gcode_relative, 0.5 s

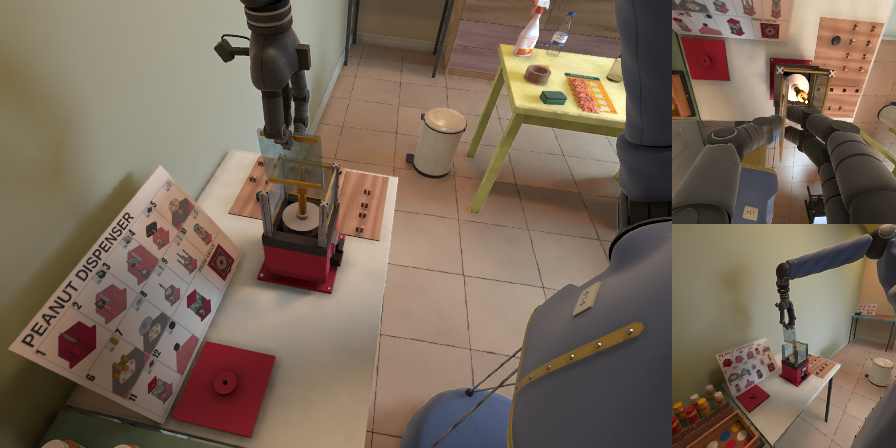R 706 2 418, -4 -10 -99, 28 -96 8, 0, tips 0 -12 176, 15 10 178, -15 9 178. Base. Camera 402 451 788, 28 -61 -74, -89 -46 5

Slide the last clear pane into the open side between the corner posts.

G91 G1 X-1.0 Y1.9 Z-15.7 A0.0 B0.2 C0.3 S0.0
